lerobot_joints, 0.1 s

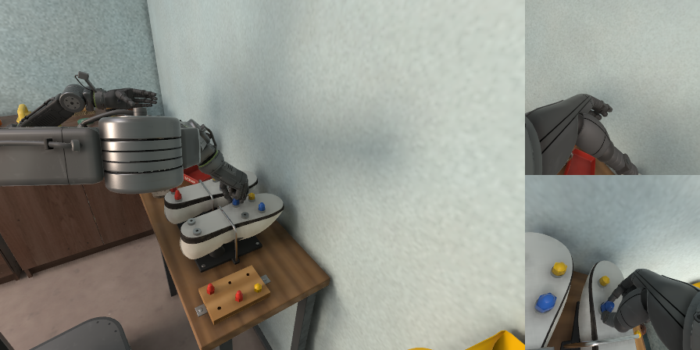R joints 95 41 -115 103 52 -78 110, 564 -221 136, 0 0 -100, 78 -62 0, 7, tips 12 26 104, 13 55 105, 6 37 55, -8 34 49, -18 33 45. L joints -4 38 5 135 38 -38 95, 497 202 301, 51 -85 -9, -86 -52 2, 81, tips 13 10 103, 18 -89 104, 3 -89 105, -11 -90 102, -24 -88 86. Torso joints 750. Base. Camera 238 -736 592, 53 66 -53, 79 -61 3
{"right_j1.pos": 95.3, "right_j2.pos": 41.2, "right_j3.pos": -114.7, "right_j4.pos": 102.5, "right_j5.pos": 51.6, "right_j6.pos": -78.1, "right_j7.pos": 110.4, "right_grip.pos": 9, "right_thumb_x.pos": 12.0, "right_thumb_y.pos": 26.2, "right_thumb_z.pos": 103.7, "right_index_x.pos": 12.8, "right_index_y.pos": 55.0, "right_index_z.pos": 105.0, "right_middle_x.pos": 5.9, "right_middle_y.pos": 36.5, "right_middle_z.pos": 54.7, "right_ring_x.pos": -7.9, "right_ring_y.pos": 34.3, "right_ring_z.pos": 49.3, "right_little_x.pos": -18.0, "right_little_y.pos": 32.8, "right_little_z.pos": 44.6, "left_j1.pos": -3.8, "left_j2.pos": 38.1, "left_j3.pos": 4.6, "left_j4.pos": 134.5, "left_j5.pos": 38.3, "left_j6.pos": -37.8, "left_j7.pos": 95.5, "left_grip.pos": 100, "left_thumb_x.pos": 12.6, "left_thumb_y.pos": 10.3, "left_thumb_z.pos": 103.3, "left_index_x.pos": 17.8, "left_index_y.pos": -89.0, "left_index_z.pos": 104.3, "left_middle_x.pos": 3.3, "left_middle_y.pos": -89.5, "left_middle_z.pos": 105.3, "left_ring_x.pos": -10.6, "left_ring_y.pos": -90.1, "left_ring_z.pos": 102.1, "left_little_x.pos": -23.6, "left_little_y.pos": -87.9, "left_little_z.pos": 85.7, "t1.pos": 749.6, "forward.pos": 0.0, "left.pos": 0.0, "turn_left.pos": 0.0}

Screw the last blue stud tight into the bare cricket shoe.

{"right_j1.pos": 95.4, "right_j2.pos": 40.9, "right_j3.pos": -114.9, "right_j4.pos": 102.3, "right_j5.pos": 51.9, "right_j6.pos": -78.2, "right_j7.pos": 110.4, "right_grip.pos": 12, "right_thumb_x.pos": 13.0, "right_thumb_y.pos": 24.7, "right_thumb_z.pos": 103.5, "right_index_x.pos": 13.1, "right_index_y.pos": 57.3, "right_index_z.pos": 105.0, "right_middle_x.pos": 5.9, "right_middle_y.pos": 36.5, "right_middle_z.pos": 54.8, "right_ring_x.pos": -7.9, "right_ring_y.pos": 34.3, "right_ring_z.pos": 49.4, "right_little_x.pos": -17.8, "right_little_y.pos": 32.7, "right_little_z.pos": 44.7, "left_j1.pos": -3.8, "left_j2.pos": 38.1, "left_j3.pos": 4.6, "left_j4.pos": 134.5, "left_j5.pos": 38.3, "left_j6.pos": -37.8, "left_j7.pos": 95.4, "left_grip.pos": 100, "left_thumb_x.pos": 12.6, "left_thumb_y.pos": 10.3, "left_thumb_z.pos": 103.3, "left_index_x.pos": 17.8, "left_index_y.pos": -89.0, "left_index_z.pos": 104.3, "left_middle_x.pos": 3.3, "left_middle_y.pos": -89.5, "left_middle_z.pos": 105.3, "left_ring_x.pos": -10.6, "left_ring_y.pos": -90.1, "left_ring_z.pos": 102.1, "left_little_x.pos": -23.6, "left_little_y.pos": -87.9, "left_little_z.pos": 85.7, "t1.pos": 749.6, "forward.pos": -0.1, "left.pos": 0.0, "turn_left.pos": 0.0}
